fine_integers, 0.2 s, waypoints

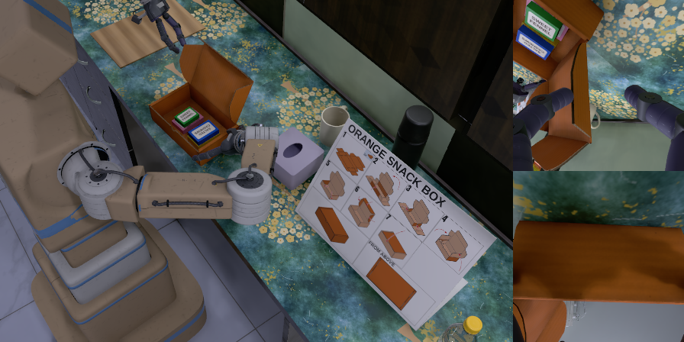R 414 -123 844, -5 74 -67, -100 -7 0, 126, tips 0 -80 142, 0 82 141. L 491 168 964, 12 -64 -76, 72 59 -37, 45, tips 0 32 146, 0 -30 147. Base. Camera -103 -950 2006, 37 47 -80, 78 -62 0
41376,-12321,84356,-17909,16730,7970,12610,0,-7986,14234,0,8180,14132,49057,16811,96365,9858,24477,-8162,4547,0,3159,14608,0,-3048,14679,0,0,0

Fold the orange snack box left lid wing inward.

41381,-12290,84323,-17940,16708,7988,12610,0,-6886,14734,0,6480,14832,49425,17287,96220,10084,24432,-8229,4750,0,3246,14633,0,-3162,14633,2,0,1
